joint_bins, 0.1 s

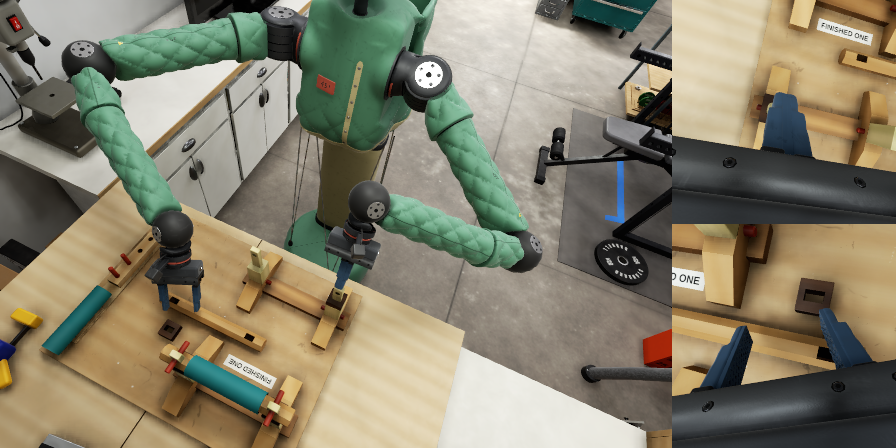R joints 95 39 -108 102 -116 49 53, 888 -92 95, 51 25 -82, 39 -92 -3, 66. L joints 57 52 -44 128 -126 102 58, 719 258 243, 54 2 -84, 3 -100 -1, 0. Torso joints 860. Base. Camera 1084 326 1018, -54 -15 -83, -41 91 10

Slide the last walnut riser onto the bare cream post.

127 124 127 123 125 134 141 153 127 128 128 128 127 127 128 0 131 128 128 128
